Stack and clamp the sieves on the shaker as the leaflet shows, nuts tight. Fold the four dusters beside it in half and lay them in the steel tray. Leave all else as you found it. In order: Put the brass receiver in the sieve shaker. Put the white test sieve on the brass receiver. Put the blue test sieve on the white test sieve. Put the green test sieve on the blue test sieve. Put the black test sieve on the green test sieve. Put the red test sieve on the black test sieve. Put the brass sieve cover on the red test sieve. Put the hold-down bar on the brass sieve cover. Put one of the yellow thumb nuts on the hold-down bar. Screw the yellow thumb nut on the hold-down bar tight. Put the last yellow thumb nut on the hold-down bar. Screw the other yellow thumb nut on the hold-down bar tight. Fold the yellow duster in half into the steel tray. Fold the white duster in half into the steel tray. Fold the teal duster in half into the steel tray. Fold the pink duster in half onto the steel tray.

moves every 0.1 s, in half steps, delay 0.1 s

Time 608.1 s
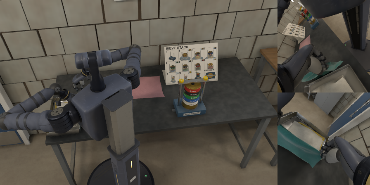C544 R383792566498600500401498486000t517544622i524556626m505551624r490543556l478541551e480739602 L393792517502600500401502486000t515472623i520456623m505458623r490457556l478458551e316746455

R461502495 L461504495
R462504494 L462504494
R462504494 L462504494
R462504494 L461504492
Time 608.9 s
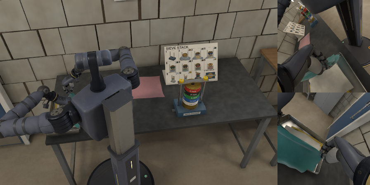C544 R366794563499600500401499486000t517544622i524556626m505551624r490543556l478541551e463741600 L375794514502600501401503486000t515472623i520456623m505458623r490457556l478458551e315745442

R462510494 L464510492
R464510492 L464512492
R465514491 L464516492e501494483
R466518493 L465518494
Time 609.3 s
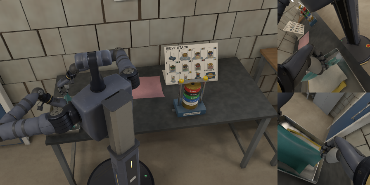C544 R358796562499600500401499486000t517544622i524556626m505551624r490543556l478541551e454742598 L367796512503600501401503486000t515472623i520456623m505458623r490457556l478458551e315745438

R468522494 L468520494
R468524494 L469524493
R471524494 L469526493
R471526494 L471526494
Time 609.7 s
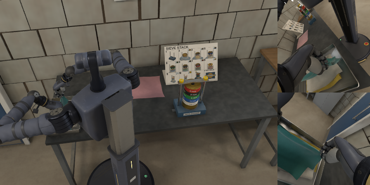C544 R350801560499600500401499486000t517544622i524556626m505551624r490543556l478541551e448745595 L360801511503600501401503486000t515472623i520456623m505458623r490457556l478458551e316746435

R473528494 L473528494
R476530494 L475530496
R478532496 L478532496
R478534496 L479534495
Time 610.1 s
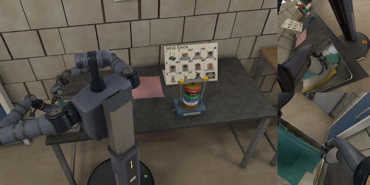C544 R344808559499600500401499486000t517544622i524556626m505551624r490543556l478541551e442749592 L354808510502600500401503486000t515472623i520456623m505458623r490457556l478458551e316748433

R480536496 L480534496
R483534496 L483534496
R487532498e485510489 L487532498
R490528498 L490528498
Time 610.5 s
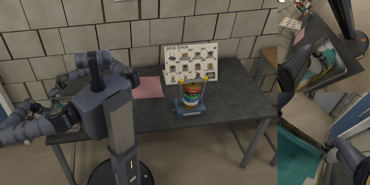C544 R340816558499600500401499486000t517544622i524556626m505551624r490543556l478541551e439753588 L350816509503600500401503486000t515472623i520456623m505458623r490457556l478458551e317751433

R492520500 L492520500
R493514498 L494514500
R497506500 L499508499
hold
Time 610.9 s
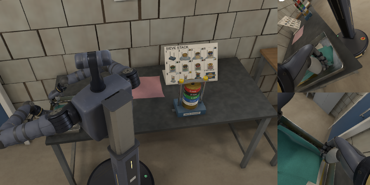C544 R338820558498600500401498486000t517544622i524556626m505551624r490543556l478541551e437754587 L348820508502600500401502486000t515472623i520456623m505458623r490457556l478458551e317752433

L500500500
hold
Rm501493496
R503500500t499509496i498493497m501498498r500499502l500499501
R506500500t498495500i499502499m501507500r500498505l501498505
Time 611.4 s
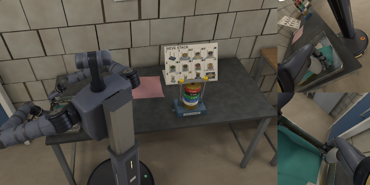C544 R338820558498600500401498486000t518544622i524556626m506551624r490543556l478541551e437754587 L348820508502600500401502486000t515472623i520456623m505458623r490457556l478458551e317752433

R508500500t497486502i500509500m500513501r500496507l501497506
R508500500t497483503i500509500m501514502r500498508l501499507
R506500500r500499505
R503500500t500494501m500503501r500501503
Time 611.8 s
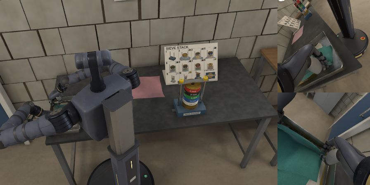C544 R340820558498600500401498486018t515531624i524564625m506564625r490540564l479539558e439755588 L348820508502600501401502486000t515472623i520456623m505458623r490457556l478458551e317752433

R503500500t500499500l500500501
Rr500500501
hold
hold
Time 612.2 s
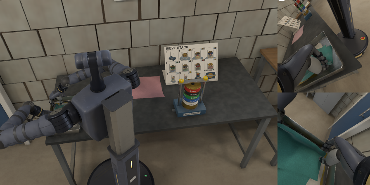C544 R341820558498600500401498486023t515528624i524566625m506566626r490540566l479539559e439755588 L348820508502600501401502486000t515472623i520456623m505458623r490457556l478458551e317752433

R500490500t500496500i500504500m500504500
R500478500t500491500i500509500m500509500
R500468500i500508500
R504462502
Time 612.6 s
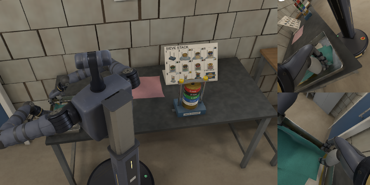C544 R340816558498600500401498486036t515521625i524573625m506573626r490540566l479539559e439753589 L348820508502600501401502486000t515472623i520456623m505458623r490457556l478458551e317752433

R511464506500504500500
R521472508499510499500
R529482511499518499500
R532490514500524500500
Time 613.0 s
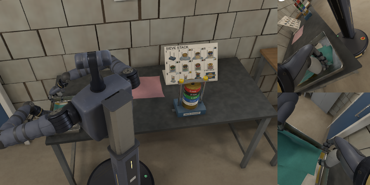C544 R345810560499600500400499494040t515519624i524574625m506575626r490540566l479539559e443750592 L348820508502600501401502486000t515472623i520456623m505458623r490457556l478458551e317752433

R536494513500526497500
R537496515500526497500
R533496513500522500500e526496511
R529498511500518500500
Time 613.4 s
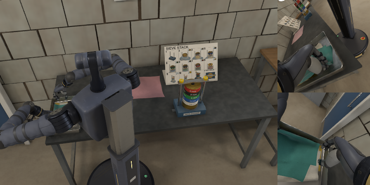C544 R352809563499600500401499513040t515519624i524574625m506575626r490540566l479539559e450750595 L348820508502600501401502486000t515472623i520456623m505458623r490457556l478458551e317752433

R522498510500514497500
R514500506500510497500
R507498502
R503500500
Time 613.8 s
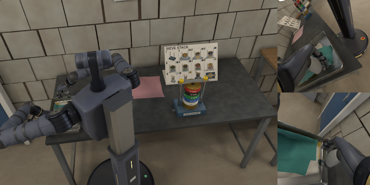C544 R356808565500600500402500521040t515519624i524574625m506575626r490540566l479539559e452750596 L348820508502600500401502486000t515472623i520456623m505458623r490457556l478458551e317752433

hold
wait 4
R500506500500506500500t500506500i500495500m500494500
R499514501500512500500
R497522503499518499500i500495500
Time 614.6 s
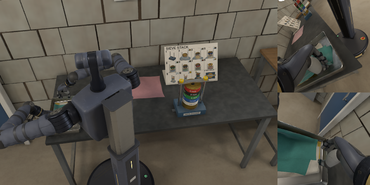C544 R356809565500600500403500524035t515522625i524572625m506572626r490540566l479539559e452751595 L348820508502600501401502486000t515472623i520456623m505458623r490457556l478458551e317752433

R496528504499524499500t500505500i500495500m500494500
R496530504500524497500t500504500i500495500
R497530503500524497500t500501500i500499500m500499500
R498526504500522500500t501507498i500496499m500496498r500500499l500500499
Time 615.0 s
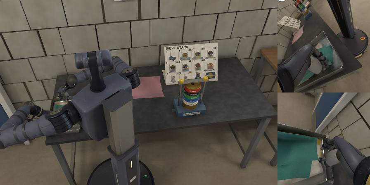C544 R355815566502600499408502540023t515527625i524566626m506565626r490540566l479539559e449756592 L348820508502600500401502486000t515472623i520456623m505458623r490457556l478458551e317752433

R498522504500520500500t500502500i500499500m500499500r499500500l501500500
R497516503499514499500t500506499i500496499m500496499r500500499
R499512501500510497500t501510498i499495499m500495499r500500497l500501498
Rt500498500i500501500m500501500r500500501l500500501
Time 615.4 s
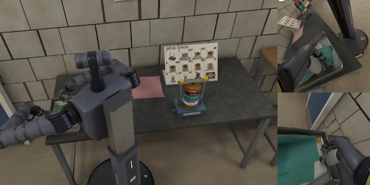C544 R355820566502600498414503552016t515532624i524563625m506563625r490540565l479539559e447760590 L348820508502600501401502486000t515472623i520456623m505458623r490457556l478458551e317752433

R500502500i500502501r500500501l500500501
hold
hold
hold
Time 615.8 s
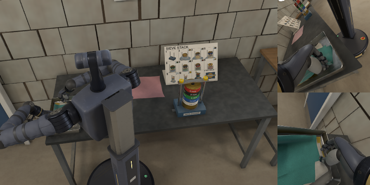C544 R354821566503600499415503553020t515529624i524564626m506564625r490540566l479539560e446760590 L348820508502600501401502486000t515472623i520456623m505458623r490457556l478458551e317752433

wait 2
R500506500
R500512503
R500514503e500500500
R500514500t500499501i500502500m500502501
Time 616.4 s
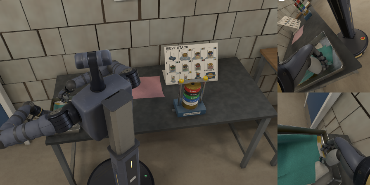C544 R354822567503600499415503553020t515529624i524564626m506564625r490540566l479539560e446760590 L348820508502600501401502486000t515472623i520456623m505458623r490457556l478458551e317752433

R501512499
R501508499t500499500m500501500
R500504500
Rt500497500i500503500m500503500
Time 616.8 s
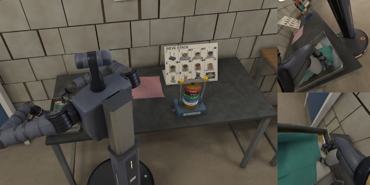C544 R354824567503600499415503553022t515528624i523565625m506566625r490540566l479539560e446761589 L348820508502600501401502486000t515472623i520456623m505458623r490457556l478458551e317752433

R506502497501496501500t500494500i500506500m500504500
R510502496500494503500m500504500
R513502496499494501500t500490500i500510500m500506500
R511502498500494500500t500493500m500504500
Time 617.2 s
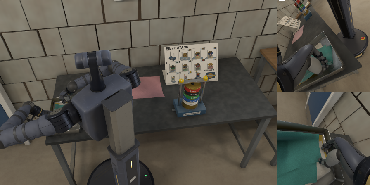C544 R356824566501600499413502550034t515522624i523572625m506570625r490540566l479539560e448761590 L348820508502600501401502486000t515472623i520456623m505458623r490457556l478458551e317752433

R510502496500494500500t500488500i500512500m500508500
R510500496500496500500t500492500i500508500m500504500
R510502496500496500500t500487499i500512499m500508500
R509502498t500495500m500504500
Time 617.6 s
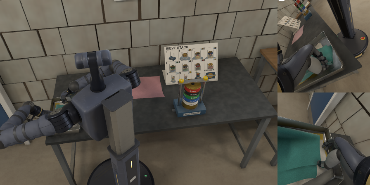C544 R358824565501600499411502547054t515511624i523582625m506578626r490540566l479539560e451761591 L348820508502600501401502486000t515472623i520456623m505458623r490457556l478458551e317752433

R509500498500498500500t500495500i500512499m500509500
R509500498500498500500i500509500m500509500
R509500498500498500500t500495500i500511499m500513499
R509500495500498500500t500497500i500501500m500507499
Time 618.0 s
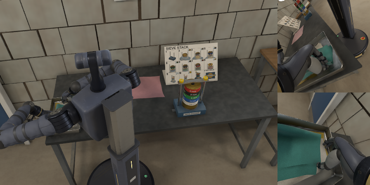C544 R360825565501600499411501545071t515506624i523595624m506589625r490540566l479539560e452761592 L348820508502600501401502486000t515472623i520456623m505458623r490457556l478458551e317752433

R509500495500498500500t500493500i500502501m500507500
R509500498500498500500t500496500i500497501m500501500
R507498499t500494500i500501501m500503500
R503496500t500496500m500502500
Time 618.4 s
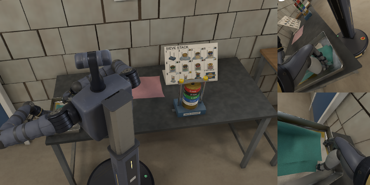C544 R362824564501600499410501544080t515500624i523596625m506594625r490540566l479539560e454761592 L348820508502600501401502486000t515472623i520456623m505458623r490457556l478458551e317752433

R500490500t500496500i500503500m500504500
R500484500
R500476500i500501500
R500468500e497478508
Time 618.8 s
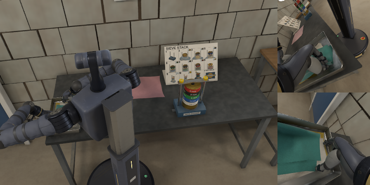C544 R362821564501600499410501544087t515496624i524598625m506598625r490540566l479539560e454760593 L348820508502600501401502486000t515472623i520456623m505458623r490457556l478458551e317752433

R499460499
R499458499
R500472500
hold
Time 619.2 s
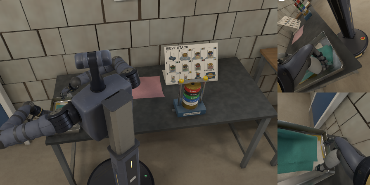C544 R362813564501600499410501544087t515496624i524598625m506598625r490540566l479539560e453755594 L348820508502600501401502486000t515472623i520456623m505458623r490457556l478458551e317752433

hold
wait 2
R500504500500502500500t500505500i500495500m500495500
R500506500500506500500t500513500i500487500m500488500
R499508501501510501500i500487500m500488500
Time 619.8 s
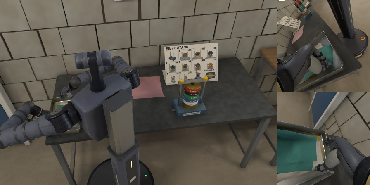C544 R362814564501600499411501545082t515498624i523595625m506596625r490540566l479539560e453756594 L348820508502600501401502486000t515472623i520456623m505458623r490457556l478458551e317752433

R499510501501512501500t500512500i500488500m500488500
R499512499500514500500t500512500i500487500m500488500
R497510500500514500500t500512500i500488500m500488500
R499510501500514500500t500510500i500488500m500488500
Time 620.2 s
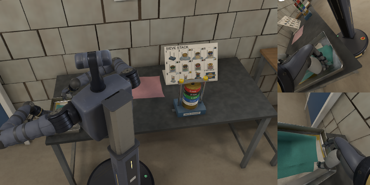C544 R361816564501600499416501554050t515514624i524578625m506580625r490540566l479539560e451758593 L348820508502600501401502486000t515472623i520456623m505458623r490457556l478458551e317752433

R499512501500512500500t500509500i500489500m500488500
R499510501500512500500t500509500i500495500m500495500
R500508500500510500500t500505500i500495500m500495500
R500506500501508499500t500503500m500497500
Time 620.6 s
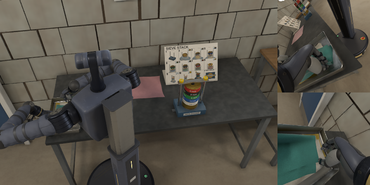C544 R361818564500600499420501561029t515524624i524567625m506568625r490540566l479539560e450760591 L348820508502600500401502486000t515472623i520456623m505458623r490457556l478458551e317752433

R500504500501506499500i500499500m500499500
Rt501509498i500495499m500496499r500500499l500500499
R500502500t500503500i500498500m500499500r500501500l501500500
Rt501509498i499495499m500495499r500500498l500500498
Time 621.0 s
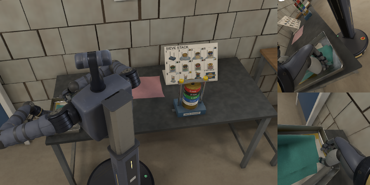C544 R361819564501600500423501564019t515530624i524564625m506565625r490540566l479539559e449761590 L348820508502600501401502486000t515472623i520456623m505458623r490457556l478458551e317752433

R500500500t500497501i500502501m500501501r500500501l500500501
hold
Rl500500501
Rm500501500
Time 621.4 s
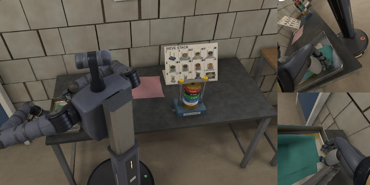C544 R361819564501600500423501564021t515529624i524564626m506565625r490540566l478539560e449761590 L348820508502600501401502486000t515472623i520456623m505458623r490457556l478458551e317752433

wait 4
R500508500500502500500
R500516500500504500500e497504497
R500520500e499504499
R500518500t500498500i500502500m500501500 Le499496501
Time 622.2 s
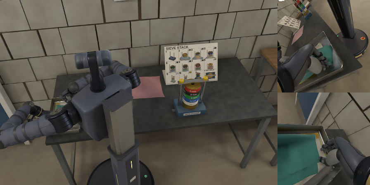C544 R361821564501600500424501565021t515529624i524564626m506565625r490540566l478539560e449762590 L348820508502600501401502486000t515472623i520456623m505458623r490457556l478458551e317752433

R500516500
R501510501
R503506500m500501500
Rt500497500i500504500m500504500
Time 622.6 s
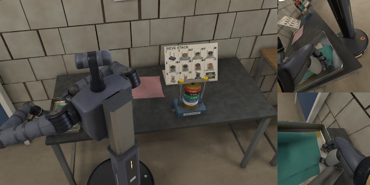C544 R361824564501600500424501565023t515527624i524566626m506566625r490540566l478539560e449763589 L348820508502600501401502486000t515472623i520456623m505458623r490457556l478458551e317752433

R504504499501492501500t500496500m500505500
R507504499501484501500t500495500i500505499m500505500
R510502499501482504500t500492500i500508499m500508500
R511504498501482504500
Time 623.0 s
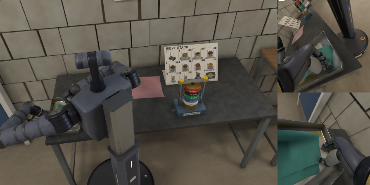C544 R362824564500600501420499559030t515525624i523570625m506570625r490540566l478539560e452763591 L348820508502600501401502486000t515472623i520456623m505458623r490457556l478458551e317752433

R511504498503486503500t499488500i500508500m500511500
R509504498501488501500t499489500i500504501
R509504498501490501500t499485500i500505501m500510500
R510504499501490501500t499487499m500502500
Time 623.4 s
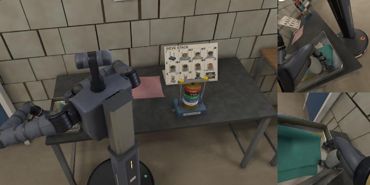C544 R364825564497600502414497551048t515516624i523578625m506581625r490540566l478539560e455762592 L348820508502600501401502486000t515472623i520456623m505458623r490457556l478458551e317752433

R509504498500490500500t500486499i500506500m500503500
R509504498500494500500t500489499i500505500
R507502499500496500500t500491500i500506500m500503501
R503500500t499493500i500506500m500503501
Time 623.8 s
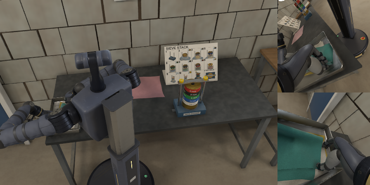C544 R365825563497600502411496546066t515503623i523583625m506584625r490540566l478539560e457762593 L348820508502600501401502486000t515472623i520456623m505458623r490457556l478458551e317752433

R500494500m500503500
R500484500t499498500i500502500
R500470500t500503501e498480507
R500460500t500507501i500499500e498474510
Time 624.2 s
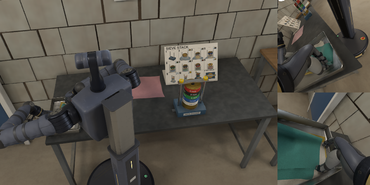C544 R365822563497600502411497545075t515498623i523588625m506588625r490540566l478539560e457759594 L348820508502600500401502486000t515472623i520456623m505458623r490457556l478458551e317752433

R500456500t500508501e500478508
R500454500e500476508
R500456500t500503500
R500464500
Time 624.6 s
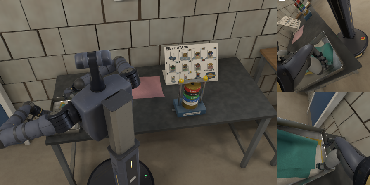C544 R365812564497600502411496545067t515505624i523587625m506588625r490540566l478539560e457754596 L348820508502600501401502486000t515472623i520456623m505458623r490457556l478458551e317751433

R501480499
hold
hold
hold
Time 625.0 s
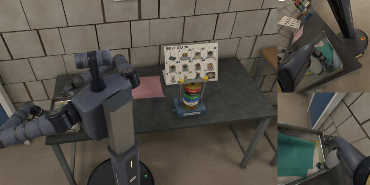C544 R366809563497600502411496545066t515506624i523587625m506588625r490540566l478539560e457753596 L348820508502600500401502486000t515472623i520456623m505458623r490457556l478458551e317752433

R501506499500502500500t500508500i500492500m500492500
R504512499500506500500t500512500i500488500m500488500
R509518498500508500500t500512500i500489500m500488500
R511520498499508499500t500506500i500498500
R513522496499510499500t500505500i500497500r500500499
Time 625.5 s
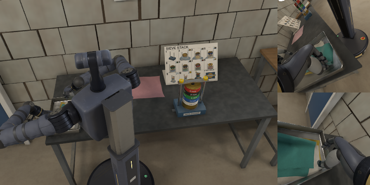C544 R367812563497600502413497549044t515517624i523576626m506576625r490540566l478539560e457756595 L348820508502600501401502486000t515472623i520456623m505458623r490457556l478458551e317752433

R511522498499510499500t500501500i500496500m500497500r500500499
R510520496499508499500t500503500m500497500r500500499
R509518498500508497500t501506499i500497499m500496499
R507514499501506499500t501515497i500493499m500492498r500500497l501500497
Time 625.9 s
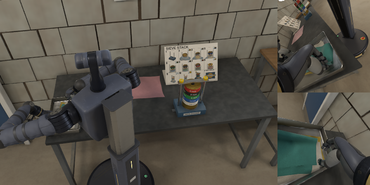C544 R369816563498600501417498555037t515520624i523573626m506573625r490540565l478539560e457759594 L348820508502600501401502486000t515472623i520456623m505458623r490457556l478458551e317752433

R506510500500504500500t500503500i500498500m500499500r500500501l501500500
Rt499496501i500501501m500502501r500500501
Rl500500502
R501500499
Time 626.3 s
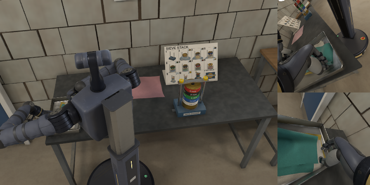C544 R370818562499600501418499557031t515524624i523571626m506571625r490540566l479539559e458760594 L348820508502600500401502486000t515472623i520456623m505458623r490457556l478458551e317751433

hold
R500502500
R500510500e497498500
R500520500
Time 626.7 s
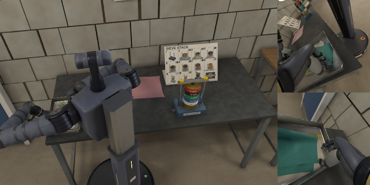C544 R370819562499600501418499557035t514522625i523572626m506572625r490540566l479539560e458760594 L348820508502600501401502486000t515472623i520456623m505458623r490457556l478458551e317751433

R500522500
R500522500t501499500i500502500m500502500
R500518500
R501514499
